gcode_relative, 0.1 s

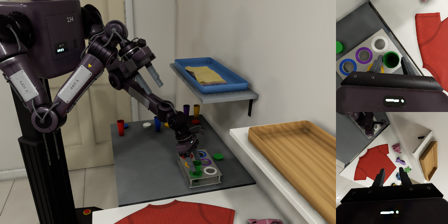R 541 -76 486, 59 2 -81, 81 3 59, 40. L 645 100 91, 42 -4 -91, -9 -100 0, 52. Base. Camera 917 -860 797, -35 84 -42, 92 38 -1

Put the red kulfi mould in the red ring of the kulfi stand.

T1 G91 G1 X-0.4 Y0.0 Z0.2
T2 G91 G1 X-3.0 Y0.3 Z6.4
